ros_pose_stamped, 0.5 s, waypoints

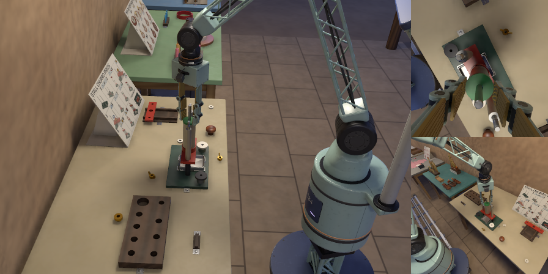R 602 -268 258, 0 0 -100, 64 -77 0, 51. Base. Camera 932 1166 1185, -22 -79 -57, -97 24 4
pose: {position: {x: 0.6017, y: -0.2681, z: 0.2580}, orientation: {x: -0.941, y: -0.339, z: 0.000, w: 0.000}}
gripper: {position: 0.0508}
base: {forward: 0.0000, left: 0.0000, turn_left: 0.000}

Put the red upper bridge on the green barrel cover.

pose: {position: {x: 0.6018, y: -0.2681, z: 0.2570}, orientation: {x: -0.941, y: -0.339, z: -0.001, w: 0.000}}
gripper: {position: 0.0651}
base: {forward: 0.0001, left: 0.0001, turn_left: 0.000}
